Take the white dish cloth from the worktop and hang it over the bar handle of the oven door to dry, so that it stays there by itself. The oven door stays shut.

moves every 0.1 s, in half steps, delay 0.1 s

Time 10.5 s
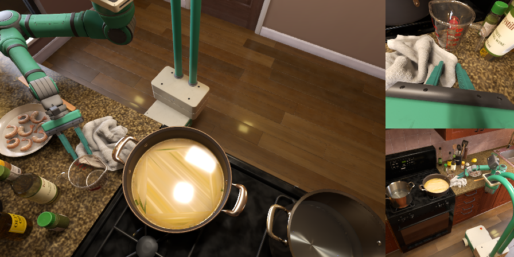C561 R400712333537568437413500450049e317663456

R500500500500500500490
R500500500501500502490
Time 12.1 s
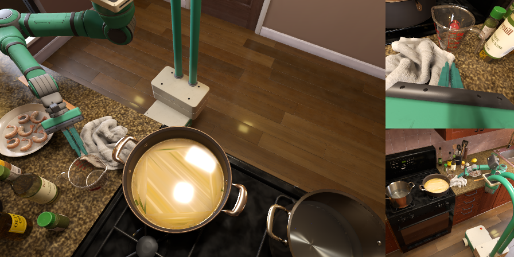C561 R401708334537568437414500449006e317661457

R531400523497492497500
R531396525497492497500
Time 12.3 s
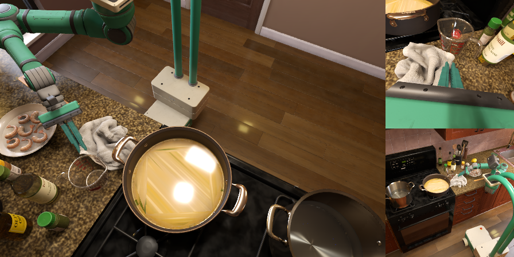C561 R404699336539567437415500447006e318656458

R532398527497492497500
R536400530497492497500
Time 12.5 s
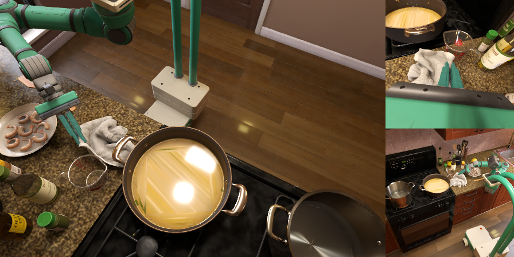C561 R407687338541566437416500445006e318650459

R539400533497492497500
R540402534497490497500
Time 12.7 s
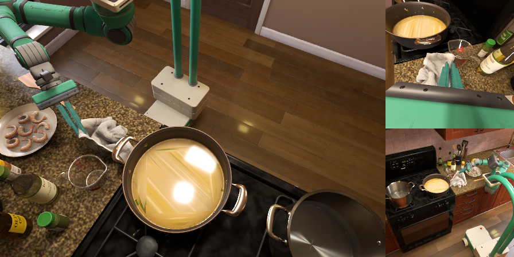C561 R411676342543565437418500443006e319645460

R541406536497490497500
R544406539496492495500
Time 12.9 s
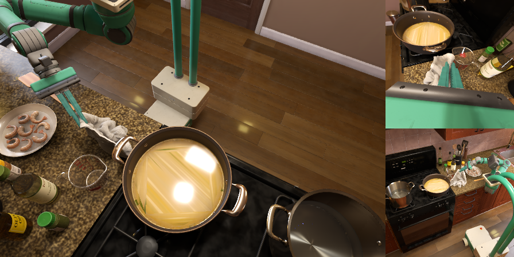C561 R415666346546564438420500441006e320640461

R548408542496492495500
R548410542497490497500
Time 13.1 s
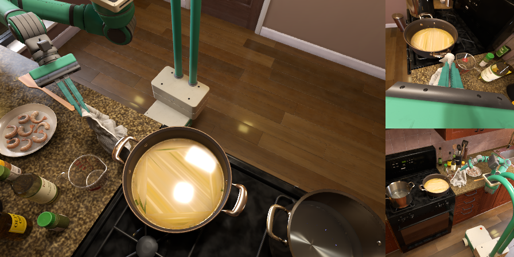C561 R420656350548562438421500439006e321636462

R550412541497490497500
R547414540498492496500
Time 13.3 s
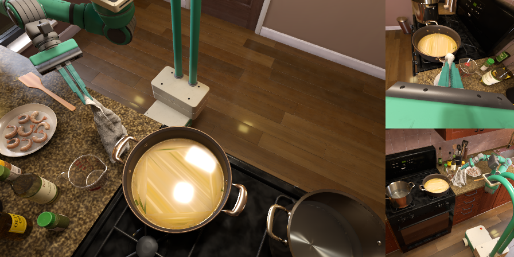C561 R425646354550561439423499436006e322632462

R540426534498492496500
R533440529497492497500
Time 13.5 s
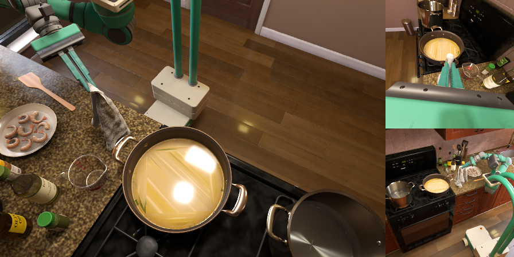C561 R430636359552560440424500435006e324627461

R525456521
R517470514499496498500
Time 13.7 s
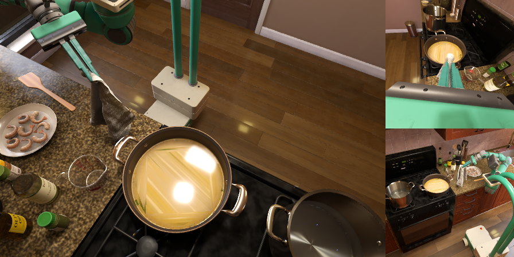C561 R433630362554559440426499433006e325624461

R509486505
hold
